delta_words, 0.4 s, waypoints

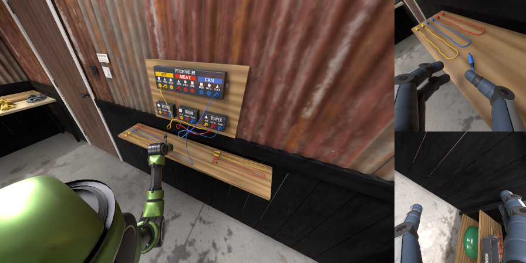R 379 778 110, 61 47 64, 67 -74 -9, 126, tips 0 -75 146, 12 74 147, -12 74 147. L -247 603 696, -46 51 72, 89 32 34, 29, tips 0 16 145, 12 -35 147, -12 -24 147. Base. Head 27 34. Camera 1515, 0 57 82, 100 0 0

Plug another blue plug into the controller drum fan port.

R right 0t500500500i500500500m500500500 L right 8 down 3 away 21 cw 1 close 13t500500500i500519500m500509500 B500501500
